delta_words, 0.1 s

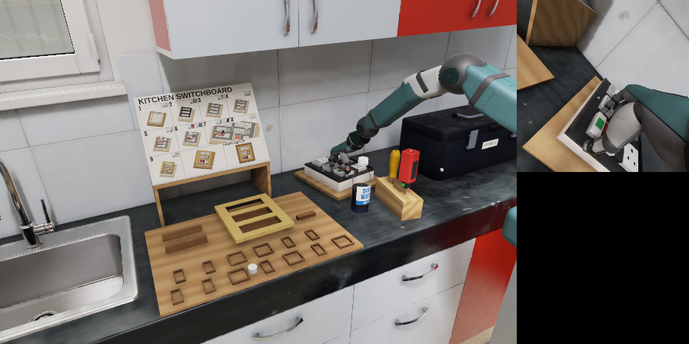R 284 570 1202, 2 100 4, -52 -2 86, 40, tips 15 7 125, 15 81 125, 6 44 74. Base. Camera 652, -2 42 91, 100 6 0

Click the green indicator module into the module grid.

R right 4 up 18 near 7 tipnear 2 tipright 1 close 4t500505500i500500500m500500500 B500500500
